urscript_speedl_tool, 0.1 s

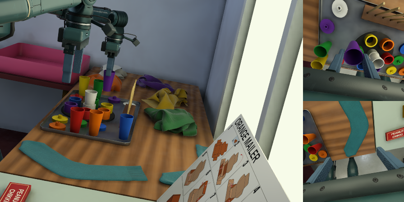R -165 259 1059, 0 100 0, -4 0 -100, 110. L -103 357 1595, 0 100 -1, -2 -1 -100, 44. Base. Camera 1292, 5 27 96, 98 -18 0

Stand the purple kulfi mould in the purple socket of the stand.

speedl(in_tool([0.000, 0.000, 0.000, 0.00, 0.00, 0.00]), a=5) # right
rq_move(0) # right
speedl(in_tool([-0.128, 0.173, -0.084, 0.00, 0.00, 0.00]), a=5) # left
rq_move(158) # left
set_base([0.000, 0.000, 0.00])
